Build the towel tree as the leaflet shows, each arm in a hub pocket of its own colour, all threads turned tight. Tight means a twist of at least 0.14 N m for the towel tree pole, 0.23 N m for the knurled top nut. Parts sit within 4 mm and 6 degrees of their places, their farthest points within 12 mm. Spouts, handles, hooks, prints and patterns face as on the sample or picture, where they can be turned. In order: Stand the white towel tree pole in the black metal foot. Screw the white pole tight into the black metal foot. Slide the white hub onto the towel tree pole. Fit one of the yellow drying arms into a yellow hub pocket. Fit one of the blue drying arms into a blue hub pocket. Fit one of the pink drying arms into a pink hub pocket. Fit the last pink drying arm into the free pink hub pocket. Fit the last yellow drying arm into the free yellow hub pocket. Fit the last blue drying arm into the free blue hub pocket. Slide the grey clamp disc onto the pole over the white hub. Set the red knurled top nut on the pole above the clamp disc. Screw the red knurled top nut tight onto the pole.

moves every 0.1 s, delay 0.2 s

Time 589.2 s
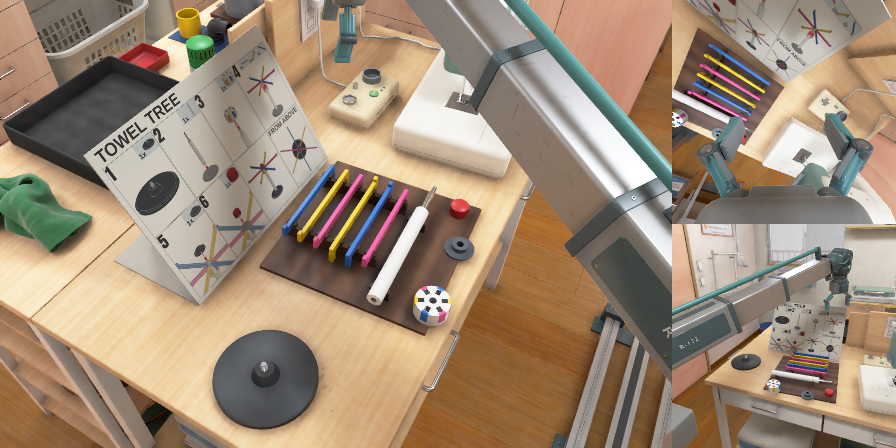C547 R499624466483598511481486597096e520575439

hold
R500497500
R500491500e500491500
R500482500e500482500
R500474500e500474500
R500468500e500468500
R500467500e500467500
R500468500e500468500
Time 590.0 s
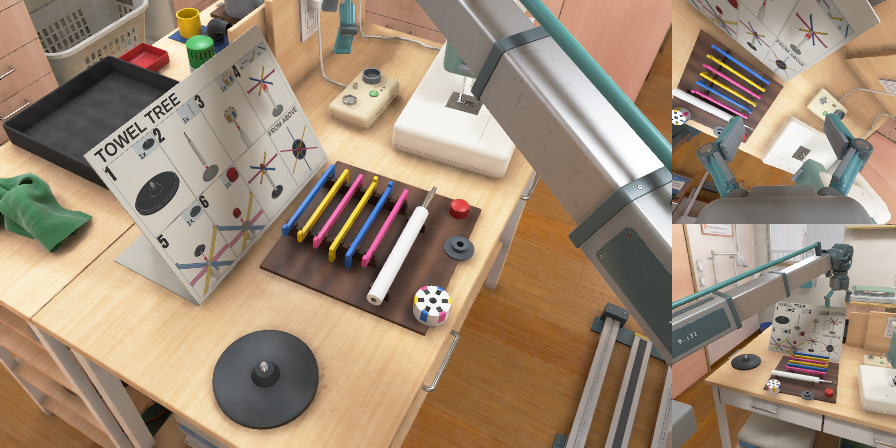C547 R499619466483598511481486597096e520570439

R500471500e500471500
R500473500e500473500
R500478500e500477500
R500485500e499485500
hold
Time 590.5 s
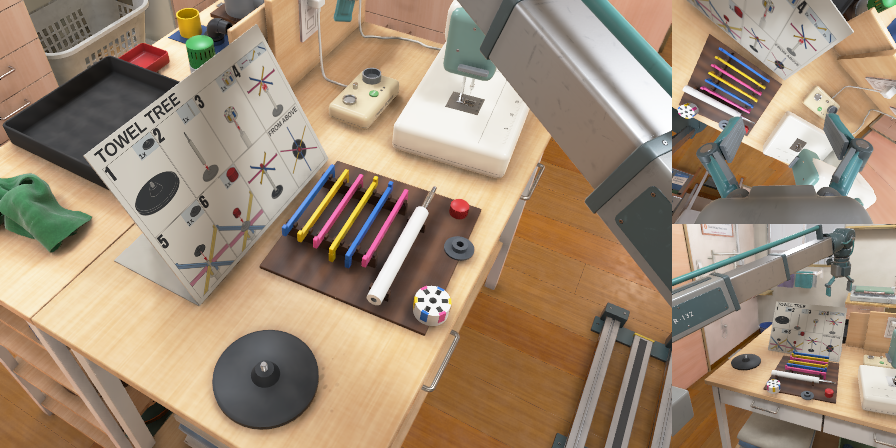C547 R499606466483598511481486597096e520557439

hold
hold
hold
R500502494499498500500
R500506486497495500500
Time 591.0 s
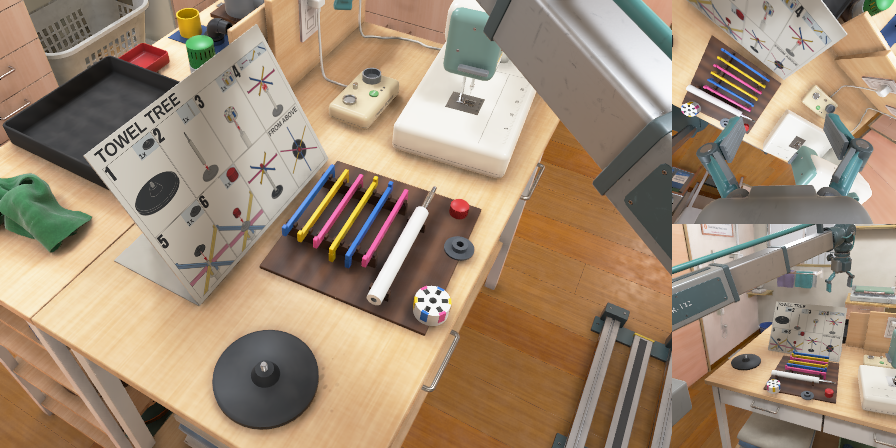C547 R499602466483598511481486597096e520553439

R500513470495489501500
R499520456492484501500
R500527441490479502500
R499531433488476503500
R500534427487475505500
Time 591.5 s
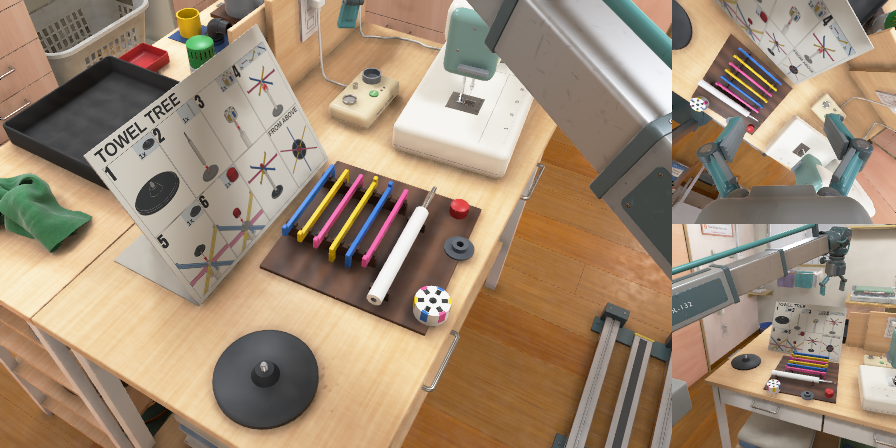C547 R499607455482598502468492594096e521556434

R499534425487474506500
R499534425487474508500
R499534425488474509500
R500533425488474510500
R500533426488475511500
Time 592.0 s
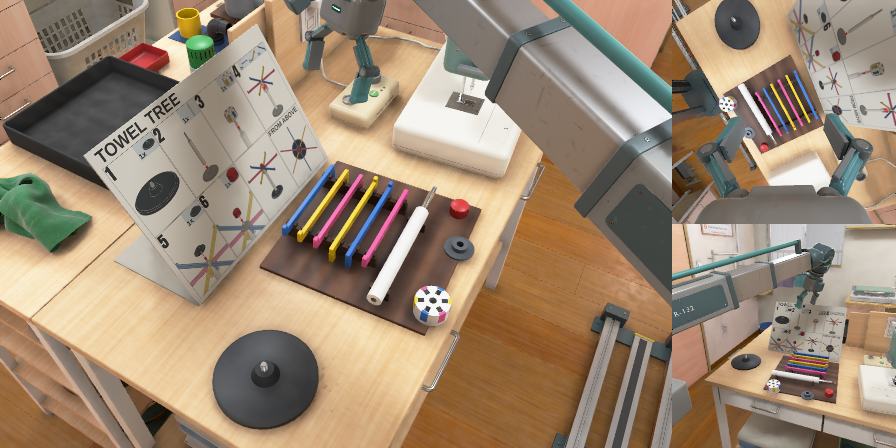C547 R498621424478595477435503576096e524570418

R499530432488477511500
R500527441490481510500
R500520455492486508500
R500513469495490506500
R500507484
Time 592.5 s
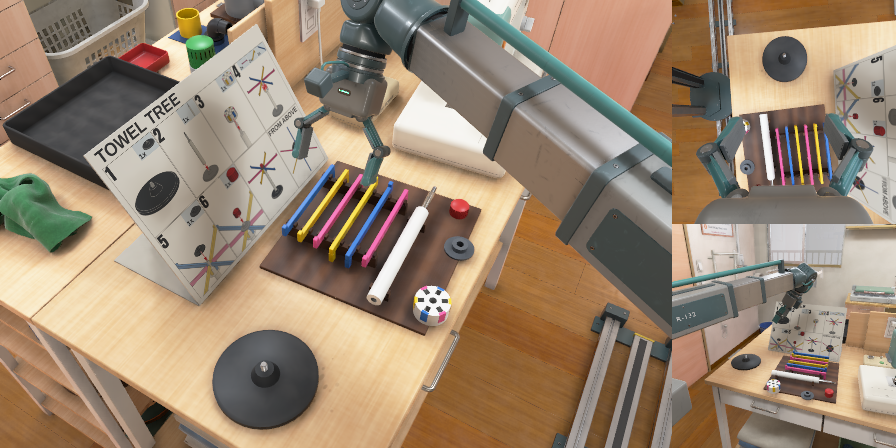C547 R498634395476586455413502550096e526587402

hold
hold
hold
R503503503499500500460
R508508506499500500460
R517518511498500501460
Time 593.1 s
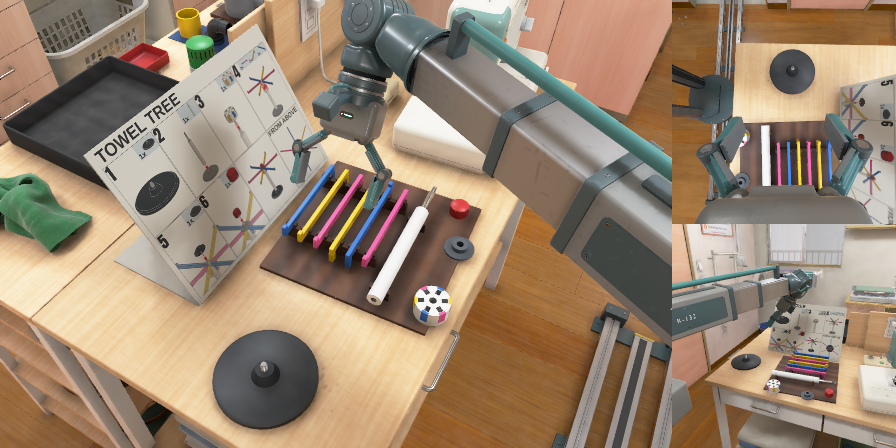C547 R498637389475583450410500544096e527592397

R525527516498500501460
R534537522497500502460
R540543527496500502466
R544548530496500502500
R543550529496500501500
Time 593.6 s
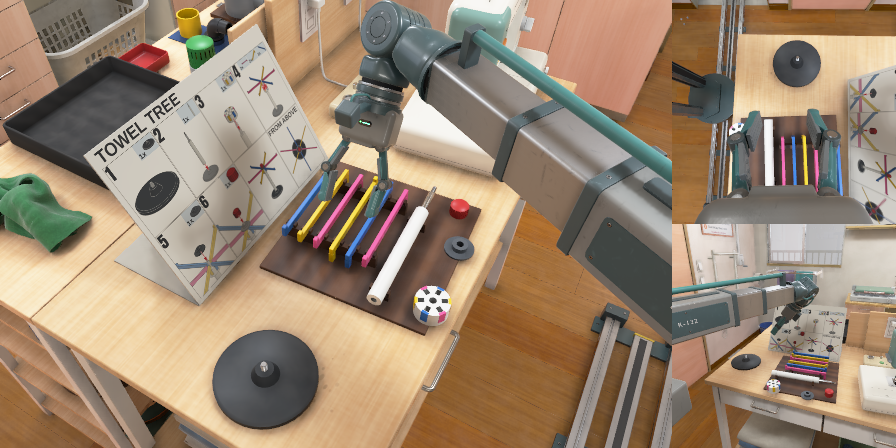C547 R506645394474581448410500544051e534599403

R538550524497500501500
R530549517497500501500
R519544509
R510538503
R503528498
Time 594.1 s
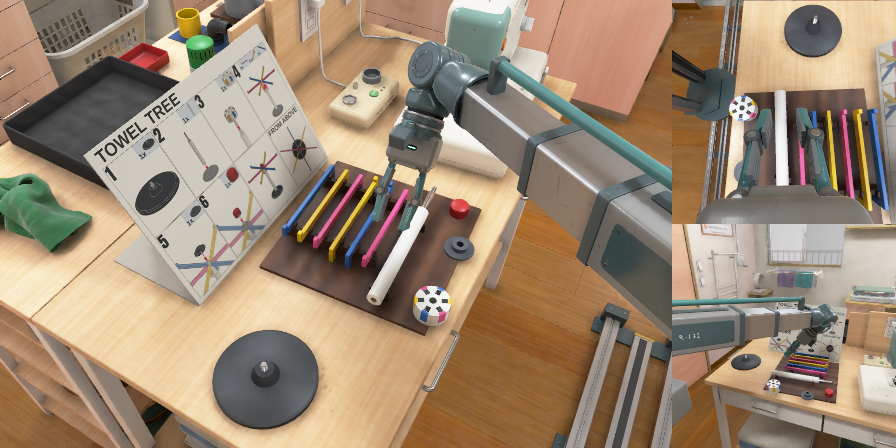C547 R523666405472577443410500544032e549619415

R501519497
R500510498
hold
hold
hold
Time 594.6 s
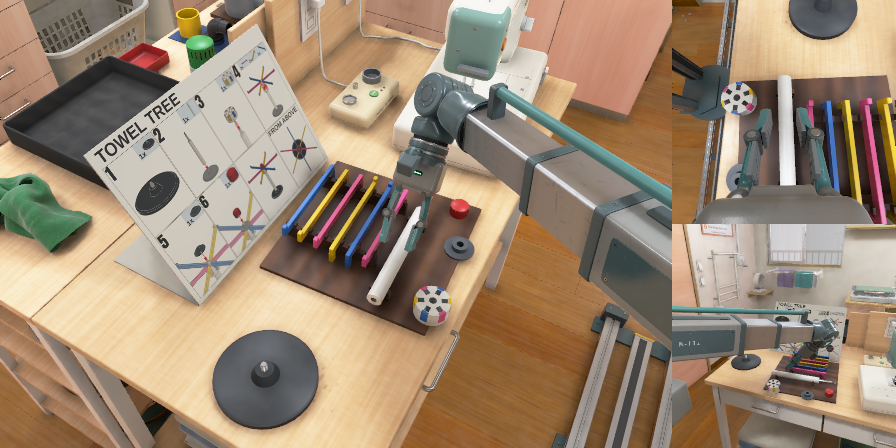C547 R525678406472577442410500544032e551629416

R499503498
R497508496
R496516493
R495523491
R495528491
R496530492
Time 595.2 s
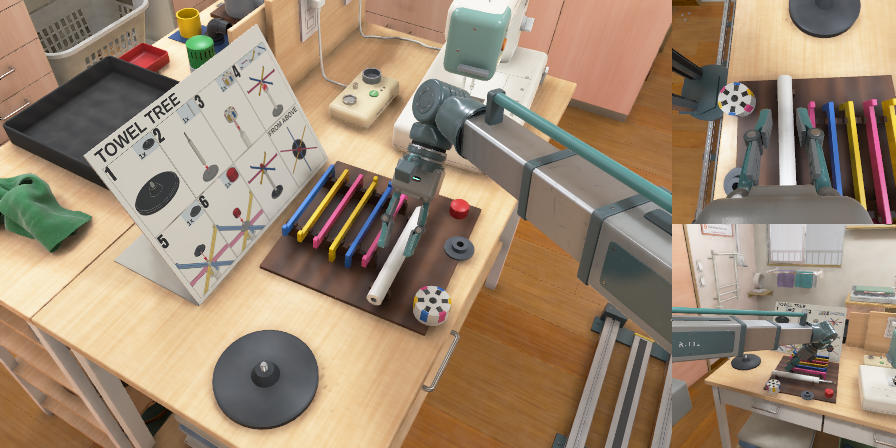C547 R524680404472577442410500544032e550632415

R497525495500499500500
R498518497
hold
R500504500
hold
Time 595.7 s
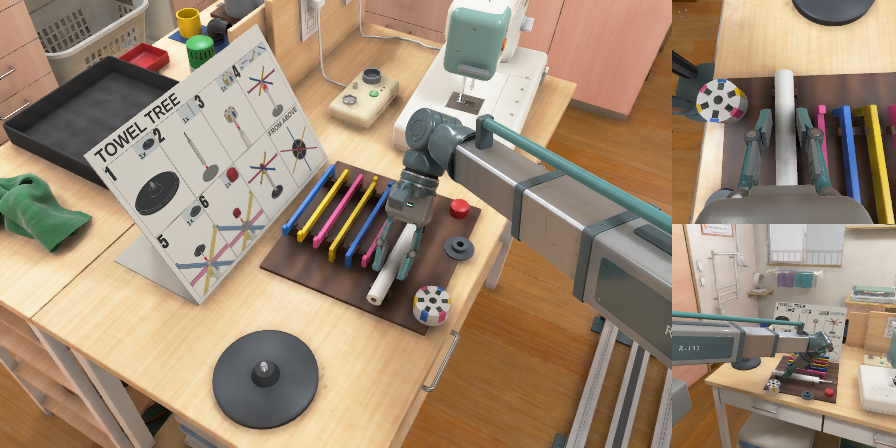C547 R523691401472577442410500543032e549641412

hold
hold
R500500500500500500468
hold
hold
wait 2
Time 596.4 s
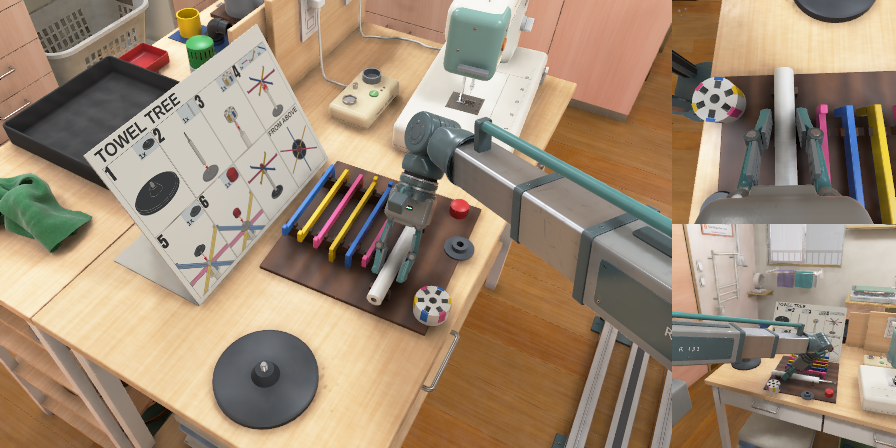C547 R523692401472577442410500543032e549642412

hold
hold
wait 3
R500495500
R500488500
R500476500
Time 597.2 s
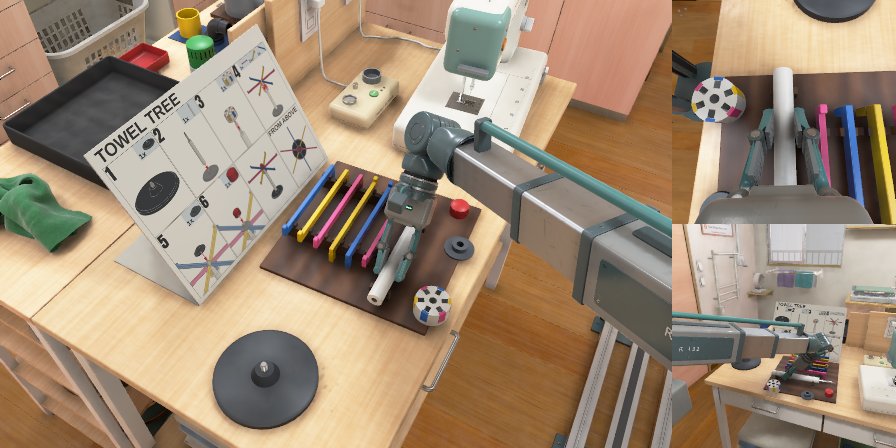C547 R523692401472577442410500543024e549642412

R500465500500500501500
R497457498501498503500
R494454494503494507500
R487460487507487515500
R480469480512479522500
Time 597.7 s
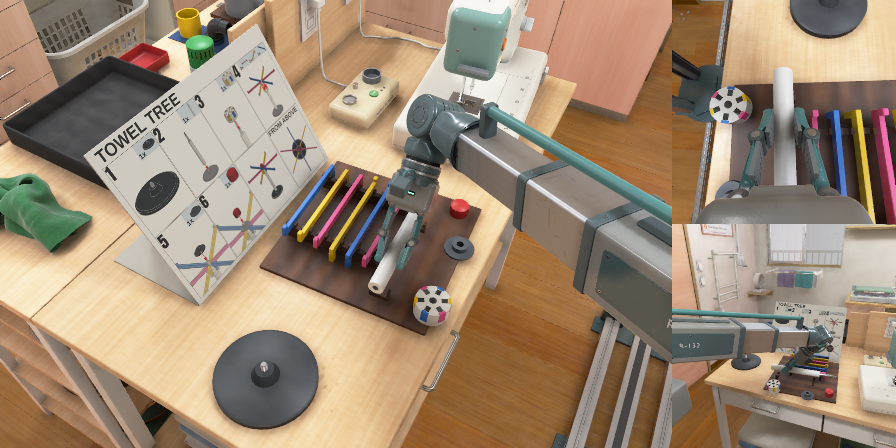C547 R523682401472576442410499543024e549633412

R472481474517472530500
R467488469520467535500
R465493467523465537500
R464494466525464538500
R464495466528464538500
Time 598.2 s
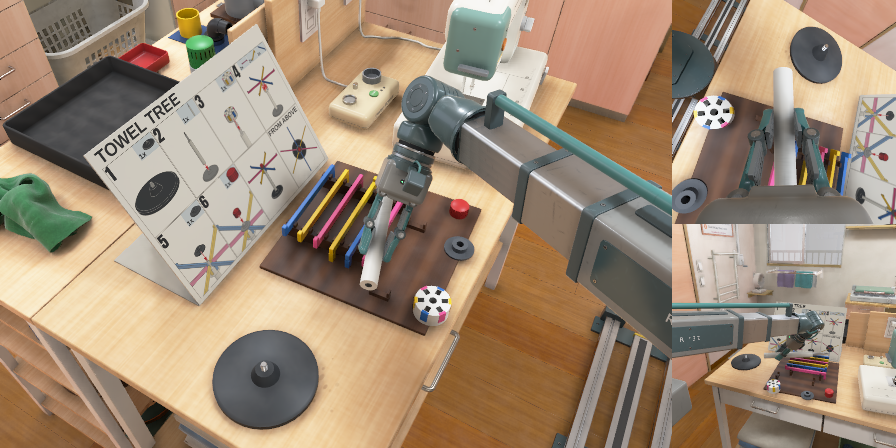C547 R514670393464576446407464510024e546623402

R464494466529464537500
R464494465531465536500
R464494466532465535500
R464494466534466534500
R464494466535466533500
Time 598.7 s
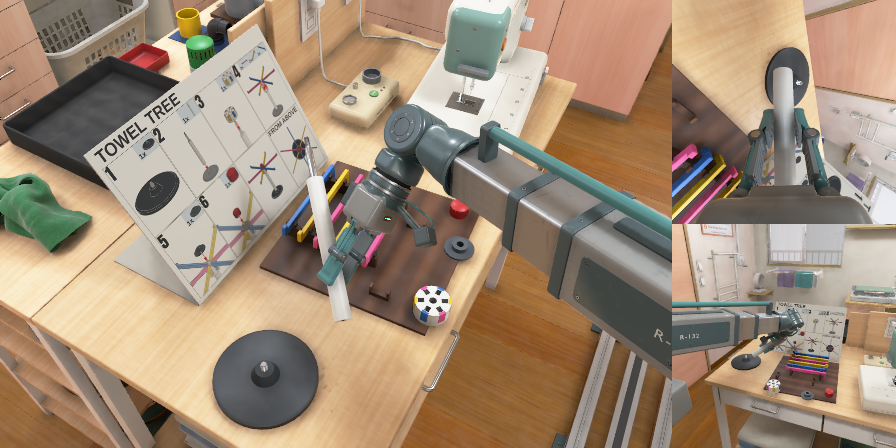C547 R498667378450573452450431447024e540622385

R464494466537467532500
R465495466537468531500
R469498470535471527500
R473503474531476523500
R481508482523483516500
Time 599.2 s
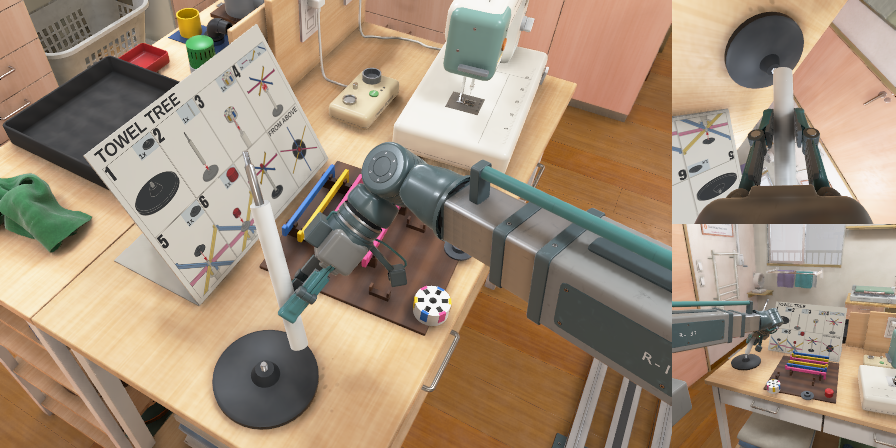C547 R483665364438568461516462409024e535622367

R488512488515489511500
R494512494508494506500
R498510498
R499506500
hold
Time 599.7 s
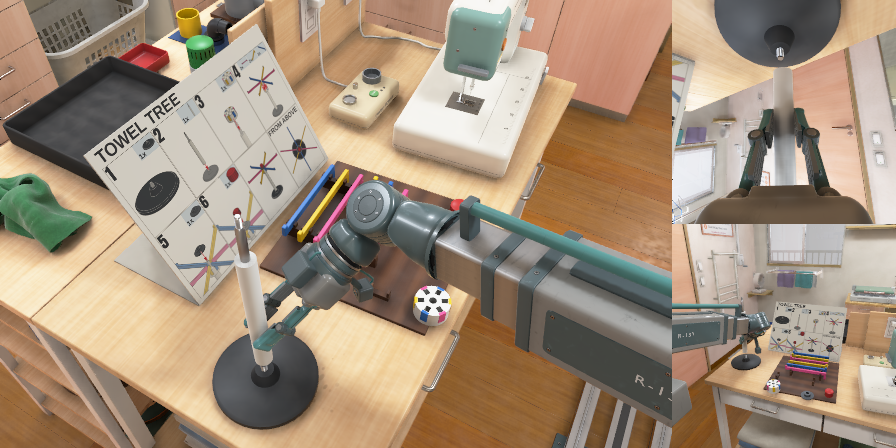C547 R475668356431564466544499410024e532626358

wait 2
R501500500
hold
R501502500
R500503500
R500506501
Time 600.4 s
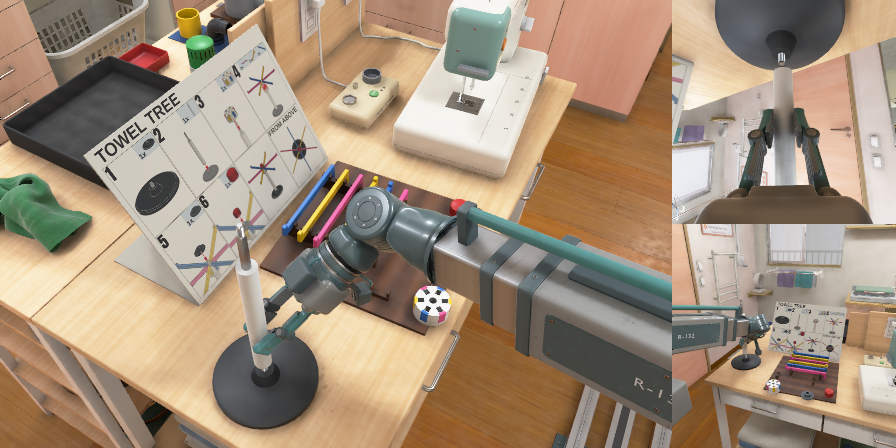C547 R475670356431564466544500410024e531628358

R500508501
R501510501
R501510500
R500509500
R500506500
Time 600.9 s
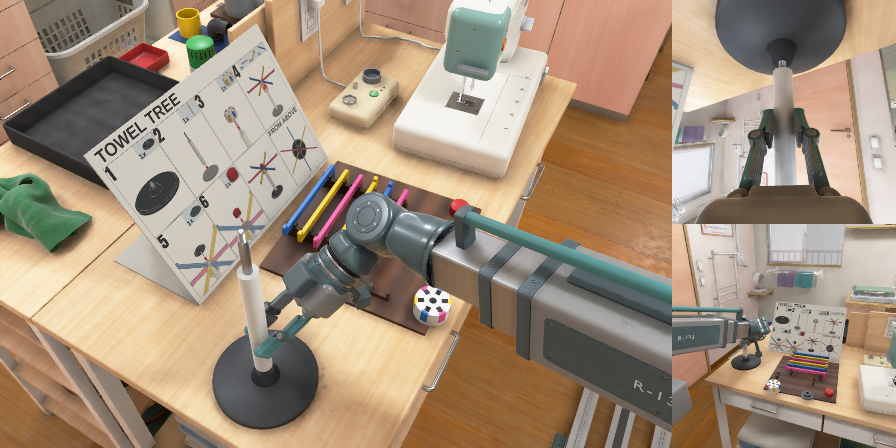C547 R475673356431564466544500410024e531630358

R500503500500500499500
hold
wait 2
R500502500500500499526
R500501500
hold
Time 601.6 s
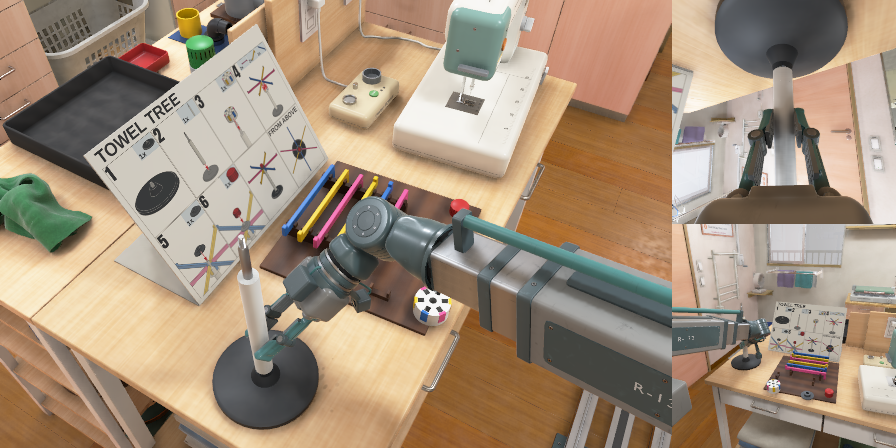C547 R475675356431564466544500410024e531632358

hold
hold
hold
hold
hold
R501494500
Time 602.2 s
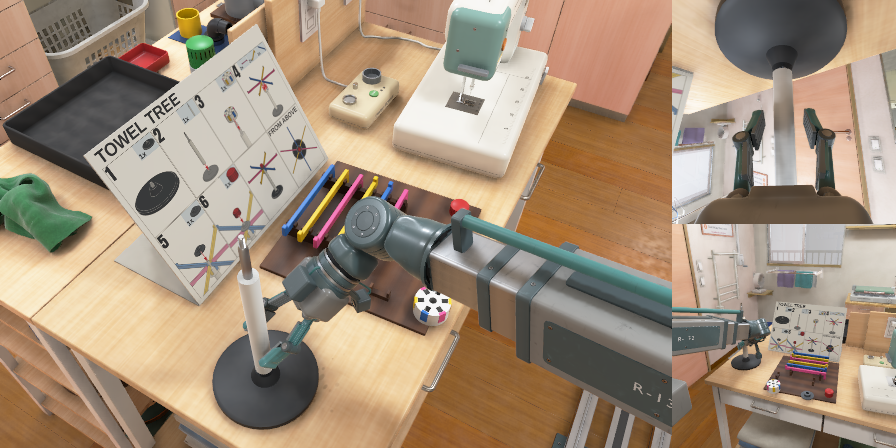C547 R475675356431564466544500410050e531632358

R501486500
R501472500
R501458500500500499500
R501444500
R501434501501500498500
R500432500502500496500
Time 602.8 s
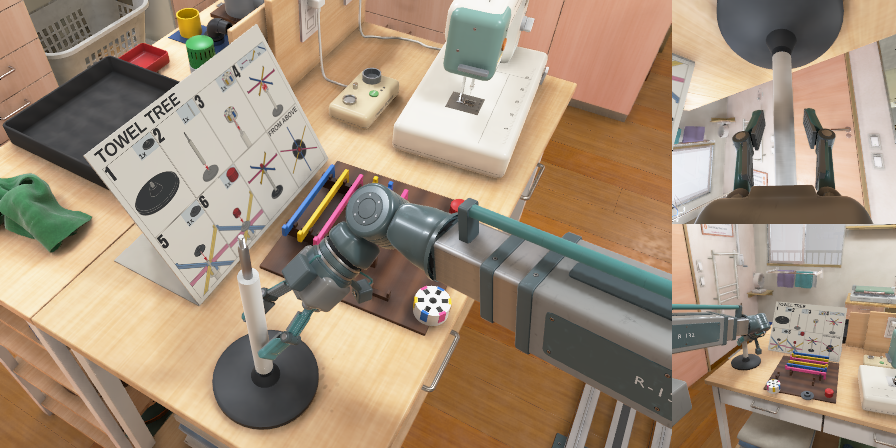C547 R475667356432565466544500410050e531625358

R499437500504500492500
R498449499506500487500
R497460499509500481494
R496473499512500475500
R496483499514501470500
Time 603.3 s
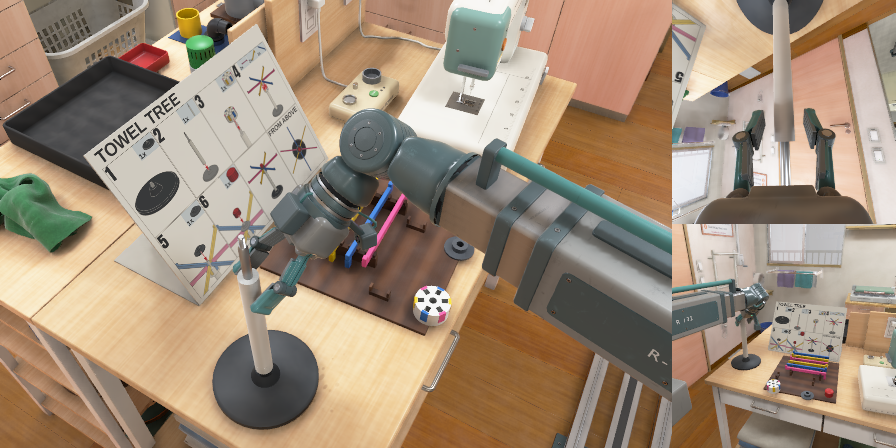C547 R475641356438572469544500410050e529600357

R496491499514504468500
R497496499513507468491
R498501500511512470500
R500507500509515474500
R500510501507515480500
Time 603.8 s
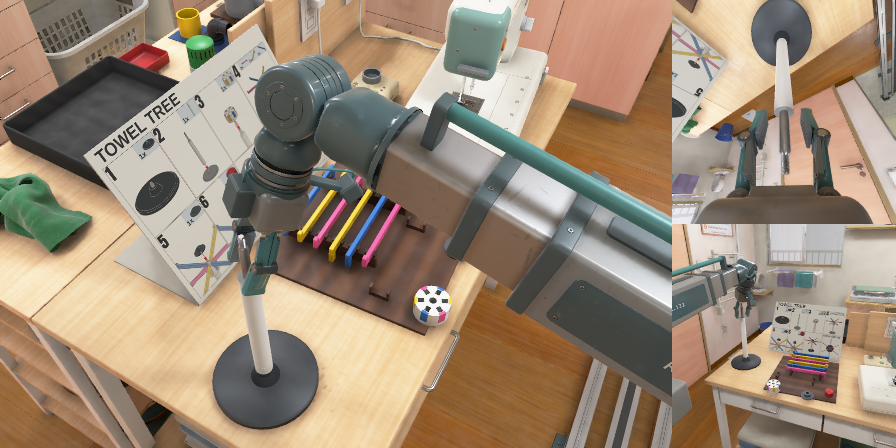C547 R474633355472595486541499409039e510583350

R501510500505512486500
R501508500503508492500
R501506500502504496500
hold
R500502500
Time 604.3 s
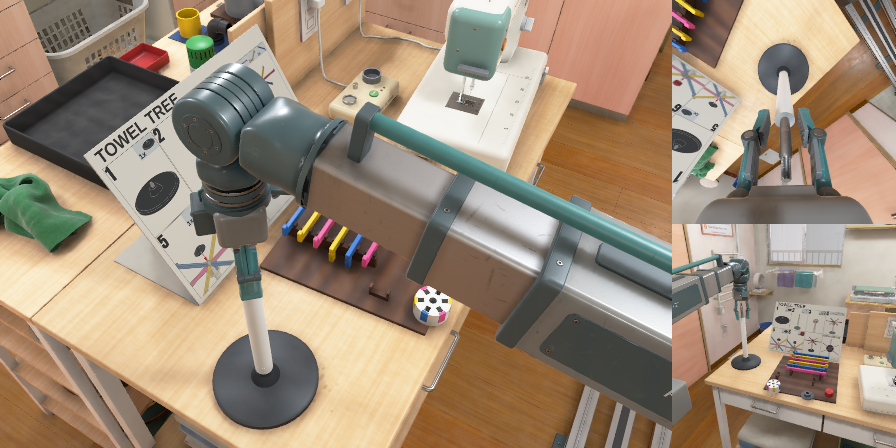C547 R474636356499600499522499403036e496583345

hold
hold
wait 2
R499500499500500500464
hold
hold
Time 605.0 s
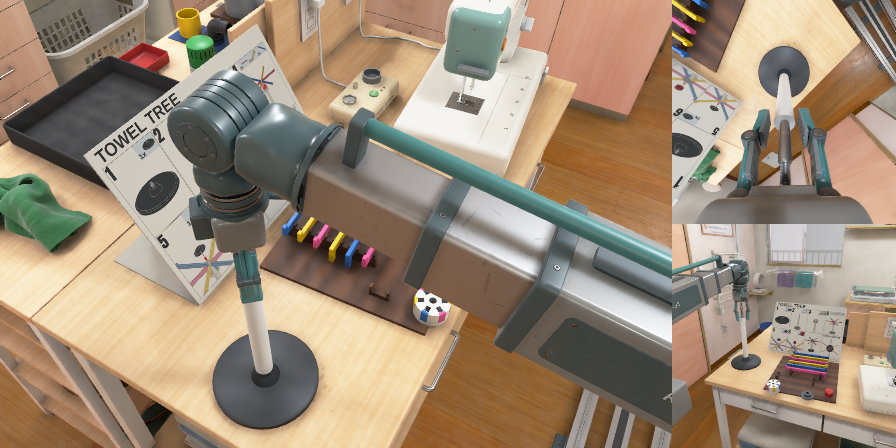C547 R474637356500600500521500402036e495584344

hold
hold
hold
R500500500500502500500
R500500500500511500500
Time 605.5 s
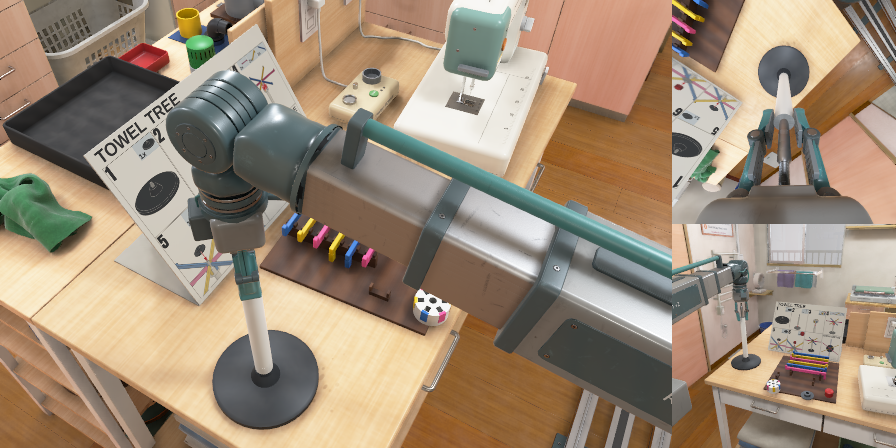C547 R473637355500600500521500402025e495584344

R500500500500524500500
R500500500500542500500
R500500500500556500500
R500500500500565500500
R500500500500568500500
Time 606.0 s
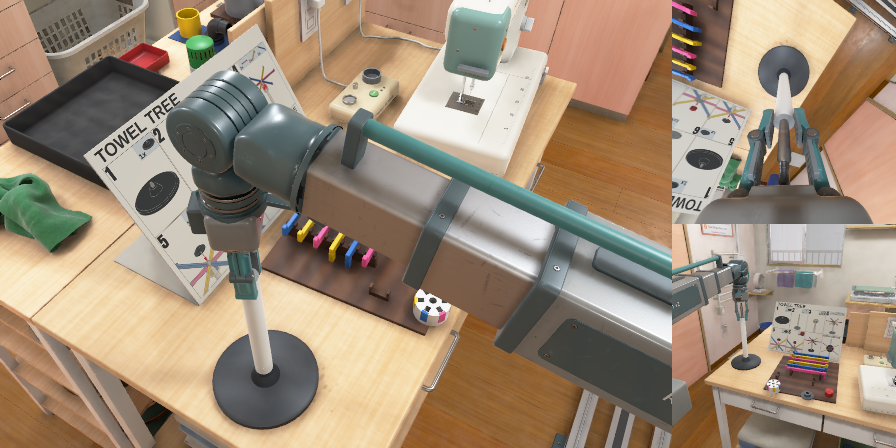C547 R473637355500600500490500401025e495584344

R500500500500569500500
R500500500500569500500
R500500500500569500500
R500500500500570499500
R500500500500570499500
